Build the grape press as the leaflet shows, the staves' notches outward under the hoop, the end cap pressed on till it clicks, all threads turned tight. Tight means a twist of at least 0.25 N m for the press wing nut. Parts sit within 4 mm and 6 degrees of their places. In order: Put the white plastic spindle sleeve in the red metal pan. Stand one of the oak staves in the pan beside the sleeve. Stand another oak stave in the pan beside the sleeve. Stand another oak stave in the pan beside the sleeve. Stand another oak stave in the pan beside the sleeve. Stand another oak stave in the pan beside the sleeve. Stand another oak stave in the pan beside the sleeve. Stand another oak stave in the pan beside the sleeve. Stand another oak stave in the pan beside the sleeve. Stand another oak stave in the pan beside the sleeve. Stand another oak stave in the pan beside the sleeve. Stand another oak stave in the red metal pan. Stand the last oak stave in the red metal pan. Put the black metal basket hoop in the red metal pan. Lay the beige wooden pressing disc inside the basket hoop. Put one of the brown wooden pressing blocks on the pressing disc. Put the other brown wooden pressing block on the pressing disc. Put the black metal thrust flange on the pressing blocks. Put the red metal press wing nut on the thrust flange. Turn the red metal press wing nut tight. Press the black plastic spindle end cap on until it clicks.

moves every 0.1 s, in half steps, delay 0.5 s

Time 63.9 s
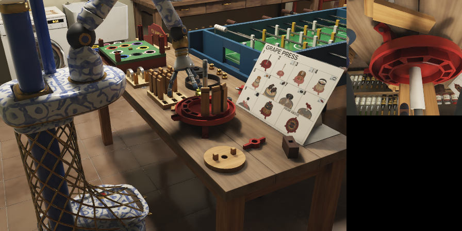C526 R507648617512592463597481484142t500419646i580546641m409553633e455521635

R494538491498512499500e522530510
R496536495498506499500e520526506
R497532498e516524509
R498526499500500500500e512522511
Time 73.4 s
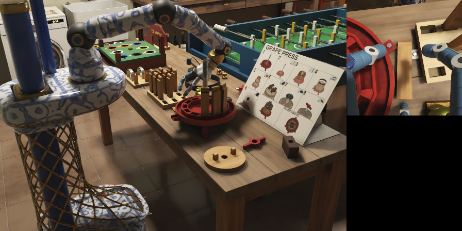C526 R505653622434573480509534594104t500462646i532519646m409553633e484561608

R474498492
R474498492
R474500492
R474500492
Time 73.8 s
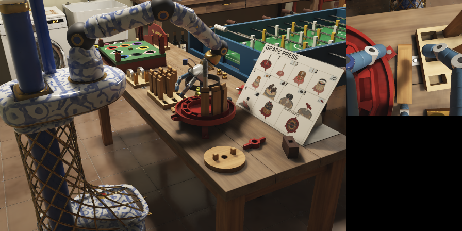C526 R501653621435573480509534594104t500462646i532519646m409553633e483557606

R474500492e493486485
R474498492e493486485
R473498493e492486490
R473500493e493486493
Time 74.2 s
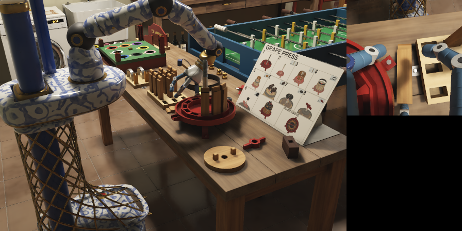C526 R495653619435573480509534594104t500462646i532519646m409553633e482553603

R478500492e495488494
R486500495e498494496
Re498498499
hold
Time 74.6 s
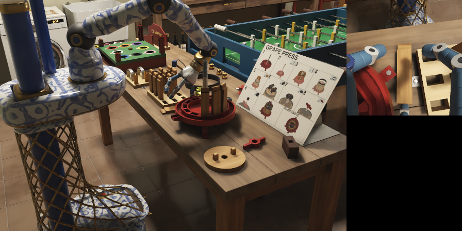C526 R489653617435573480509534594104t500462646i532519646m409553633e480549601

hold
R504484501
R508470503
R504460501
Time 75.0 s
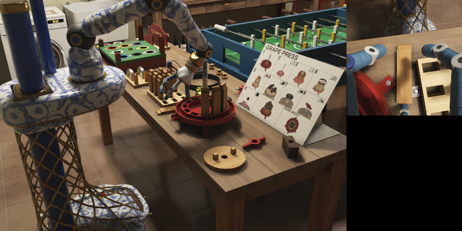C526 R484654616435573480509534594104t500462646i532519646m409553633e479547599

R502460501
R500474500
hold
R500498500
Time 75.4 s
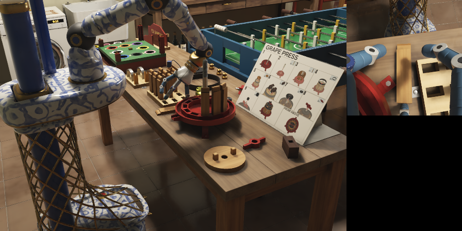C526 R485652616435573480509534594104t500462646i532519646m409553633e478546599

hold
B499500500
B491500500
B476500500
